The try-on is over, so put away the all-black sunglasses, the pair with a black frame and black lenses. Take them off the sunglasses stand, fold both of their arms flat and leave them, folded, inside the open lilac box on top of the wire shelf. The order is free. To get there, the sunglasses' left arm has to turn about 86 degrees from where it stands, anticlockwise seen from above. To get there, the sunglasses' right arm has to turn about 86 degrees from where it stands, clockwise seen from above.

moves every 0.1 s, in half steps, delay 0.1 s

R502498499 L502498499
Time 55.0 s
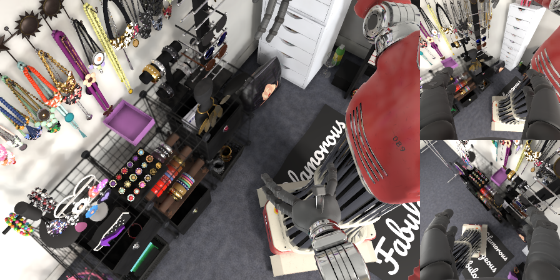C566 R525684420449585486479504598126t518426647i518574647m482574647r482426647e587676491 L544695309485551584599501517126t518574647i518426647m482426647r482574647e589727220

Rt500498499i500503499m500503499r500497499
Rt500490495i500510495m500510495r500490495
Rt500481488i500520489m500520489r500480489
Rt500477483i500524484m500524484r500476484
Rt500481485i500520486m500520486r500480486
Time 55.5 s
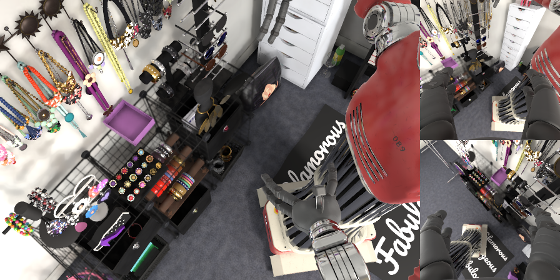C566 R525684420449585486479504598126t518408636i518591638m482591638r482409638e587676491 L544695309485551584599501517126t518574647i518426647m482426647r482574647e589727220

Rt500490491
hold
Rt500500499
hold
R492500495492500496500 L498500505501500497500t500496500i500504500m500504500r500496500
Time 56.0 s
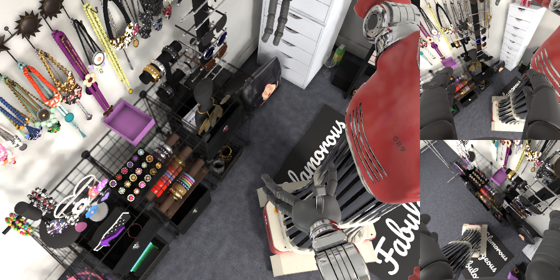C566 R525684420449585486479504598126t518399627i518602629m482602629r482398629e587676491 L544695309485551584599501517126t518574647i518426647m482426647r482574647e589727220

R476506485481500490500 L491506510502500493500t500493500i500508500m500508500r500492500
R460512478467500486500 L486510514504500488500t500490500i500510500m500510500r500490500
R449518476458502483500 L483512517505500485500t500490500i500510500m500510500r500490500
R442522476451504482500 L480514522505500483500t500491500i500510500m500510500r500490500
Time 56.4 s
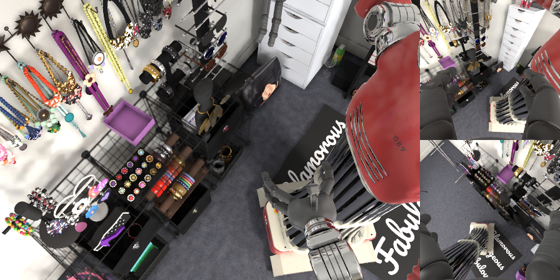C566 R517687415458585467481527594126t518399627i518602629m482602629r482398629e587677491 L542698312490550586598492516111t518563647i518437647m482437647r482563647e587728222

R442526481446508481500 L479516525506500481500t500493500i500511500m500511500r500489500
R443530482443510482500 L478518527506502476500t500495500i500511500m500511500r500489500
R443532482443510484500 L474520528506502476500t500495500i500511500m500511500r500489500
R446534481443512484500e491592482 L471520532506500475500t500494500i500511500m500511500r500489500
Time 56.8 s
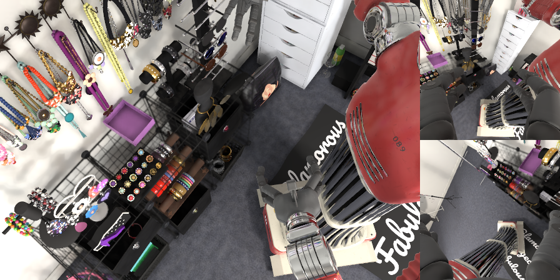C566 R507693411465572440492561579126t518399627i518602629m482602629r482398629e584691489 L537701317498548588596478515092t518556647i518448647m482448647r482552647e582731228

R455534480444512486500 L471522532506498475500t500493500i500511500m500511500r500489500
R463534479445514488500 L474522533506500475500t500492500i500512500m500512500r500488500
R465532481445518488500 L472524535506500475500t500491500i500512500m500512500r500488500
R467530484447520487500 L471522536506500475500t500491500i500512500m500512500r500488500
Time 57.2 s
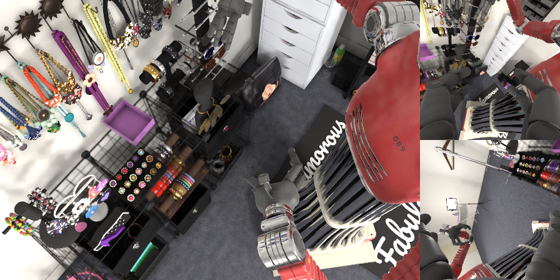C566 R496700406465545418506588546126t518399627i518602629m482602629r482398629e584714482 L531707325507543590590458513070t518547647i518461647m482461647r482539647e577733235

R471532489448522487500 L470522534505500473500t500491500i500512500m500512500r500488500
R477532496449526489500 L472524535505500473500t500491500i500505500m500505500r500495500
R482532504449530489500 L472524535505498473500t500490500i500506500m500506500r500494500
R489534510453532487500 L473524537506498475500t500490500i500504500m500504500r500496500
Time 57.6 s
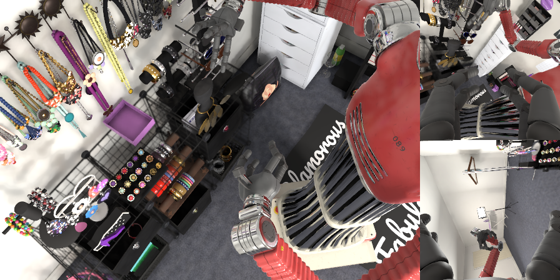C566 R490706404453515413520598506126t518399627i518602629m482602629r482398629e592733472 L524712333516537591579440511048t518536647i518472647m482472647r482528647e572736242

R493536515454534485500 L471524538505498473500t500489500
R499536522454536485500 L471524538505498473500t500495499i500508498m500508498r500492498
R504540524454538485500 L471524538505498473500t500489496i500517494m500517494r500483494
R512538528457538486500 L472522535506498475500t500499500i500501500m500501500r500499500
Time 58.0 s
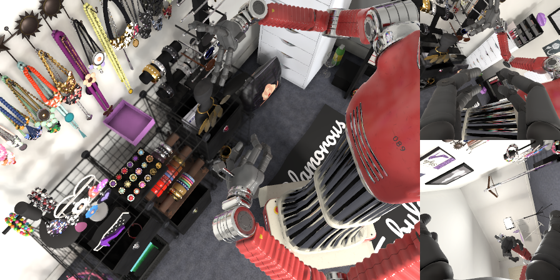C566 R488715409429491430527588461126t518399627i518602629m482602629r482398629e607747460 L517718342523528593563423508026t518524646i518482645m482482645r482518645e568737251

R517536530457538486500 L473522537506498475500t500500501i500494502m500494502r500506502
R523534534457538488500 L473524537503498473500
R524530538458538490500 L473524537503498473500i500495501m500495501r500505501
R529530545457540492500 L474524539505498473500
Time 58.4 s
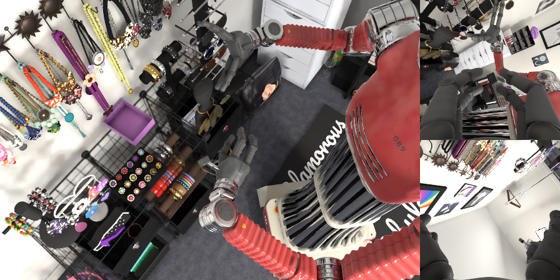C566 R491722417413481455520570432126t518399627i518602629m482602629r482398629e624753448 L512723349526521594548412506030t518524647i518477647m482477647r482523647e565738260

R530526549457540494500 L475522537505498473500
R530528553457540494500 L475524537503498473500
R527532558460542495500e545500471 L476524539502496476500
R525538563460544495500e533500473 L477522536504496477500
